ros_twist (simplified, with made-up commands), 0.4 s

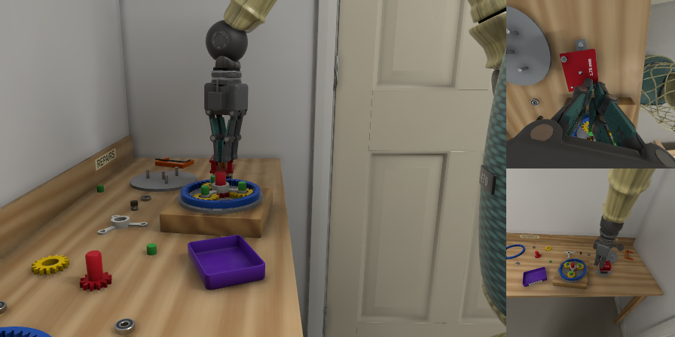R 651 -236 93, 1 7 -100, -97 23 1, 7. Camera 392 642 295, 21 -94 -25, -98 -22 0

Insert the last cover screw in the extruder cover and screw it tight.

twist: {linear: {x: 0.024, y: -0.024, z: 0.000}, angular: {x: 0.00, y: 0.00, z: -2.24}}
gripper: {position: 0.000}
